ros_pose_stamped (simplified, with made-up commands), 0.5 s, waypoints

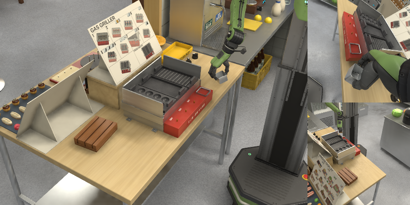R 165 -359 933, -21 8 -97, 76 -62 -22, 45, tips 14 17 124, 24 76 125, 6 77 125, -10 43 56. Base. Camera 1759 266 2008, -67 -44 -60, -55 84 0
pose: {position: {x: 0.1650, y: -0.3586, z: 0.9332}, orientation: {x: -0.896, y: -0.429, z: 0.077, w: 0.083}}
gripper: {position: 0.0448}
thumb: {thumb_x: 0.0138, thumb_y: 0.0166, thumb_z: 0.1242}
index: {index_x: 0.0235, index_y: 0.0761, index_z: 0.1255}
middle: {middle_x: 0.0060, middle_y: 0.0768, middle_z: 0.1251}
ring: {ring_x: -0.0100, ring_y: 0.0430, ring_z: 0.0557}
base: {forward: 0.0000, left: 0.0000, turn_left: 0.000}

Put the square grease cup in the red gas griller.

pose: {position: {x: 0.2422, y: -0.3804, z: 0.9402}, orientation: {x: -0.784, y: -0.619, z: 0.036, w: 0.002}}
gripper: {position: 0.0301}
thumb: {thumb_x: 0.0150, thumb_y: 0.0386, thumb_z: 0.1193}
index: {index_x: 0.0226, index_y: 0.0655, index_z: 0.1236}
middle: {middle_x: 0.0064, middle_y: 0.0660, middle_z: 0.1229}
ring: {ring_x: -0.0099, ring_y: 0.0430, ring_z: 0.0558}
base: {forward: -0.0001, left: 0.0000, turn_left: -0.001}
